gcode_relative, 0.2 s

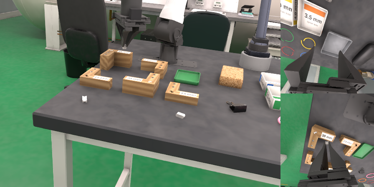R 175 -432 76, -1 1 -100, -45 89 1, 9. L 395 294 109, 2 -1 -100, -5 100 -1, 75. Camera 1014 -281 287, -91 -10 -40, -14 99 8

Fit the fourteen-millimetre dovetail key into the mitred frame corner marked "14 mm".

T1 G91 G1 X34.6 Y23.6 Z12.9 A-0.5 B-0.7 C16.4 S5.0
